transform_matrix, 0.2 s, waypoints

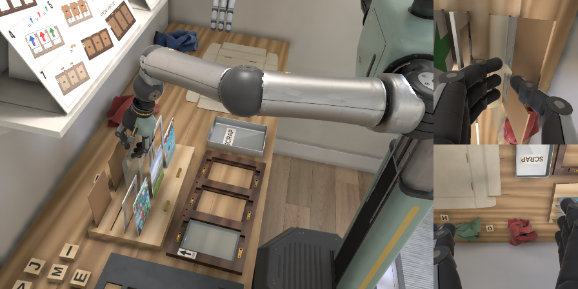R 530 -280 408, 0 0 -100, 0 100 0, 126, tips 0 -75 145, 23 74 147, 0 74 147, -23 74 147. L 722 117 157, 25 -2 -97, 97 -4 25, 11, tips 0 15 145, 23 -13 147, 0 -13 147, -23 -13 147. Base. Camera 414 912 963, 6 -73 -68, -99 -15 8
right matrix: -1.000 0.001 -0.003 0.530 0.001 1.000 -0.001 -0.280 0.003 -0.001 -1.000 0.408; gripper: 0.126; thumb: 0.000 -0.075 0.145; index: 0.023 0.074 0.147; middle: 0.000 0.074 0.147; ring: -0.023 0.074 0.147
left matrix: 0.042 0.967 0.250 0.722 0.999 -0.039 -0.017 0.117 -0.006 0.251 -0.968 0.157; gripper: 0.011; thumb: 0.000 0.015 0.145; index: 0.023 -0.013 0.147; middle: 0.000 -0.013 0.147; ring: -0.023 -0.013 0.147
base: 0.000 0.000 0.000

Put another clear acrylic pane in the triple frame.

right matrix: -1.000 0.001 -0.002 0.530 0.001 1.000 -0.001 -0.280 0.002 -0.001 -1.000 0.408
left matrix: 0.042 0.967 0.250 0.722 0.999 -0.039 -0.017 0.117 -0.006 0.250 -0.968 0.157; gripper: 0.001; thumb: 0.000 0.010 0.145; index: 0.023 -0.007 0.147; middle: 0.000 -0.007 0.147; ring: -0.023 -0.008 0.147
